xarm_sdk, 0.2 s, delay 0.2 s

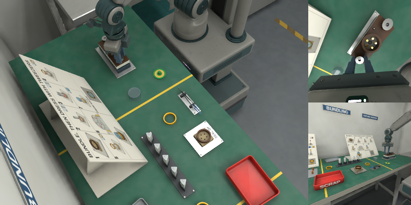R 432 61 72, 0 0 -100, -76 -64 0, 25. Camera 697 757 980, -25 -44 -86, -83 56 -5
arm.set_servo_cartesian([431.9, 60.5, 72.4, 179.9, 0.2, -49.9])
arm.set_gripper_position(192)

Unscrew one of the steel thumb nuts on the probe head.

arm.set_servo_cartesian([433.6, 59.7, 72.4, 180.0, -0.1, 4.9])
arm.set_gripper_position(147)
